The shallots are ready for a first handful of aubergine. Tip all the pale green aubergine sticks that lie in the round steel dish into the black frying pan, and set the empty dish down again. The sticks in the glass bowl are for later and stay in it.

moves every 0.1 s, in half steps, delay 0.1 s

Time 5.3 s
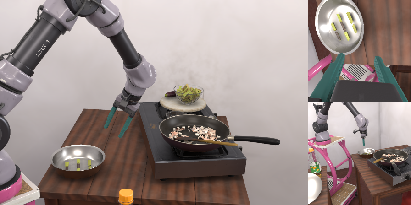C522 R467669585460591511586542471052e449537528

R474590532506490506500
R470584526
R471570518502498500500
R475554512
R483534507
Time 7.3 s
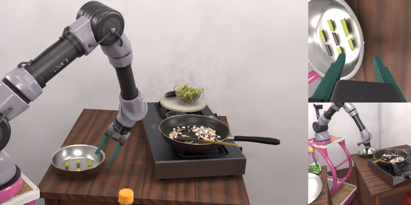C522 R457700594455589512586546478049e463560543

R482534505500500500487
R484526505
R486520503
hold
R496502500
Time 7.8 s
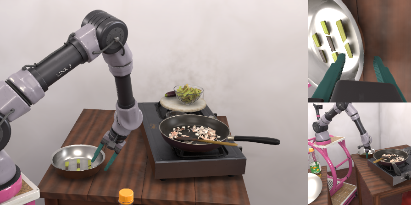C522 R452709595455588511586547478049e466566546

hold
R498498500500500500464
hold
hold
hold
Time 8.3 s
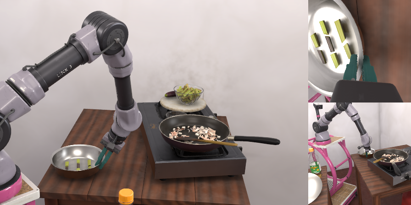C522 R452710595455588511586547478008e466567547

hold
hold
R498480498
R500464498
R500444500
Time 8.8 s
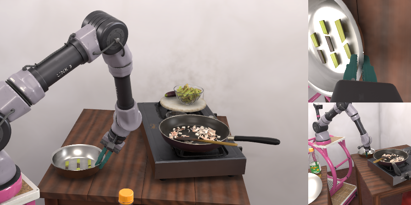C522 R452709595455589511586546478008e465566546

R502428500
R506410498500504500500
R510402495500506500500
R519396491500510502500
R529396490500514502500
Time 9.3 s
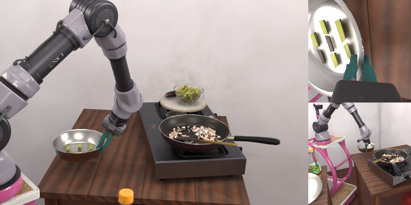C522 R454692595456589512586546476008e457551540

R543402489502516502500
R555410490502516502500
R567426491500516502500
R573442491500516500500
R571460493500512500500e507500488
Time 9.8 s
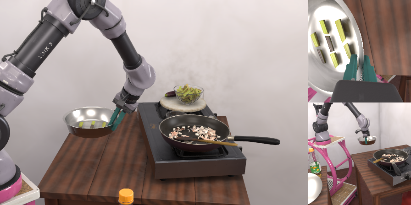C522 R467665592458589519581546464008e451538528

R563474495500508500500
R534488499
R510494499
hold
hold
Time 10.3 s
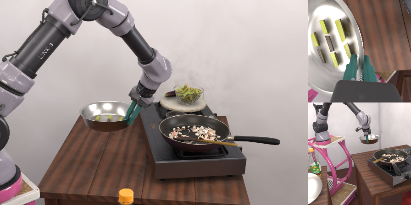C522 R480659591459589521579546459008e453539526

R496496500502500502500
R502496500
R526496498502504502500
R556494496500508502500
R585492494500512500500
R599492493502514500500
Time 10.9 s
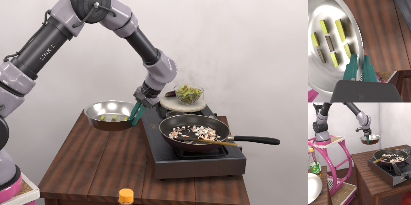C522 R487659591459589522577546457008e456541526

R607492492502514500500
R611494492500514500500
R609494496500514500500
R609496494502514500500
R609496494502514500500
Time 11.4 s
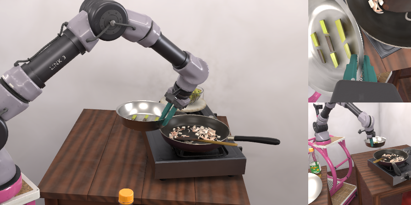C522 R513658590462589527572546448008e469553526

R611496494500514498500
R609490494498514494500
R607480494495514488500
R599464495490514479500
R584452498484512471500
